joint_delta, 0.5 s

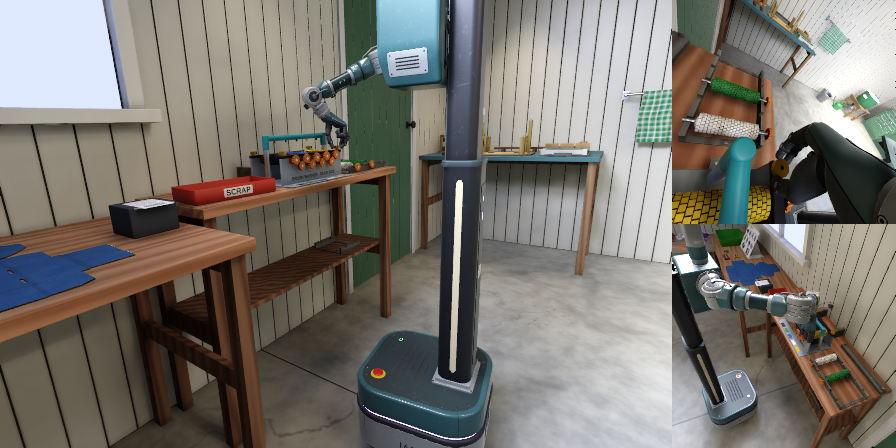R joints 95 49 -118 93 -94 103 -10, 478 -321 948, -1 0 -100, -59 -81 1, 22, tips 15 28 124, 24 65 126, 6 66 126, -10 40 66, -21 39 60. Torso joints 763. Base. Camera -283 1073 1015, 47 -85 -25, -88 -48 -4

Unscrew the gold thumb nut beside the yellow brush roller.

R500500500500500500500480t504534485i498481493m499482492r500500497l501500497 B500500500
